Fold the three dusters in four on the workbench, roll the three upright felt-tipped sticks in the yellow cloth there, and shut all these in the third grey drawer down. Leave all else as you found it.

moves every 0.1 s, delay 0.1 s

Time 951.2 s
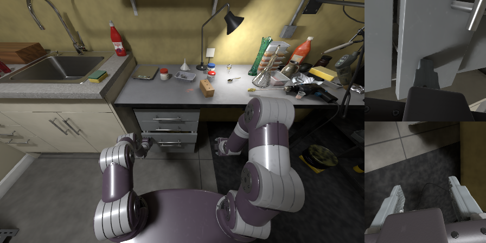C548 R557672349501585553501447585071e553555304 L430719400501547588499588453000e434626328 E500548

L500499506
L499499503
hold
hold
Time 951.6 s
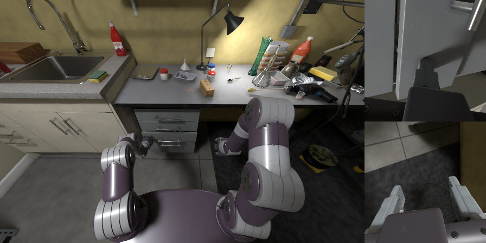C548 R557672349501585553501447585071e553555304 L430719403501547588499588453000e435627328 E500548

L500499503
L500499506
L500499507
L499499506
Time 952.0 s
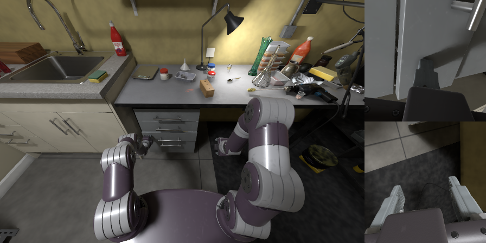C548 R557672349501585553501447585071e553555304 L430719405501547588499588453000e435628328 E500548

L500498506
L500498506
L500499505
L500500504
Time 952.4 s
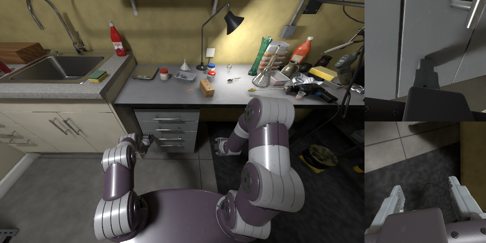C548 R557672349501585553501447585071e553555304 L430719408501547588499588453000e435628329 E500548

L501499504
L501498503
hold
hold
L500497497501500500514
